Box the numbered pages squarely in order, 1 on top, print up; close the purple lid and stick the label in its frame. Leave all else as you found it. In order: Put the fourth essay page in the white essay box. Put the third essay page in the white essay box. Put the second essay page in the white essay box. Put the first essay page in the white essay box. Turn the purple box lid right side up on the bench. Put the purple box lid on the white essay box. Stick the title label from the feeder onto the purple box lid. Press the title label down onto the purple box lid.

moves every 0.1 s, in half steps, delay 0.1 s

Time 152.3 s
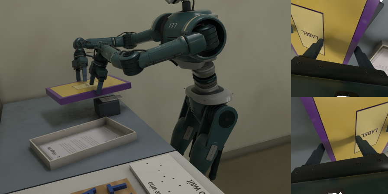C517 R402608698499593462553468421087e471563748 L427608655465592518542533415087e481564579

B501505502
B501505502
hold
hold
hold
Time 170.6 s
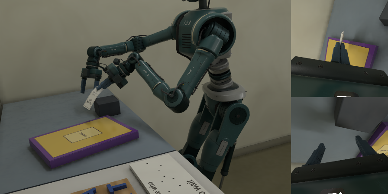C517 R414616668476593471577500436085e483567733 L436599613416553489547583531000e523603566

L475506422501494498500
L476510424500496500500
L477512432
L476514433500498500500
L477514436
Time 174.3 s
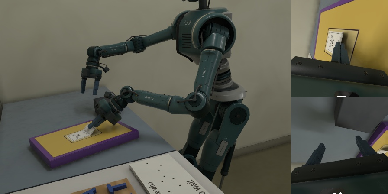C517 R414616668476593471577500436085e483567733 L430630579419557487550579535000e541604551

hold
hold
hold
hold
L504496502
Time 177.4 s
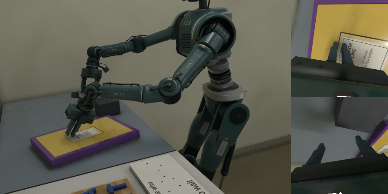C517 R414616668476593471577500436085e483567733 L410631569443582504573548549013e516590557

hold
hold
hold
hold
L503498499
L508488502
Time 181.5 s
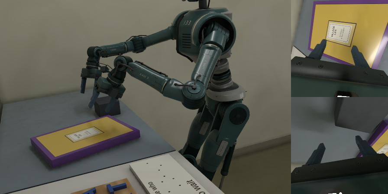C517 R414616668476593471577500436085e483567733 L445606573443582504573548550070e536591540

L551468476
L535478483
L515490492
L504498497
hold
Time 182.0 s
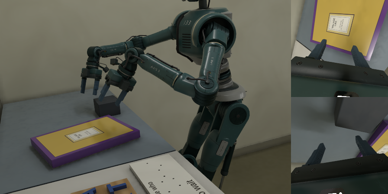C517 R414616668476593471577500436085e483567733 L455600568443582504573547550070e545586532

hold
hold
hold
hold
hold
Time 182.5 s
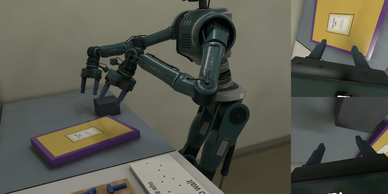C517 R414616668476593471577500436085e483567733 L454600568444582504573547550070e545586532

hold
hold
hold
hold
hold
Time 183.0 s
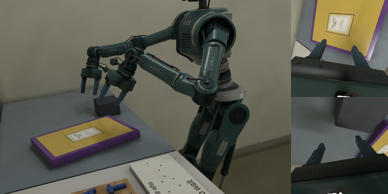C517 R414616668476593471577500436085e483567733 L454600568444582504573547550070e545586532

done
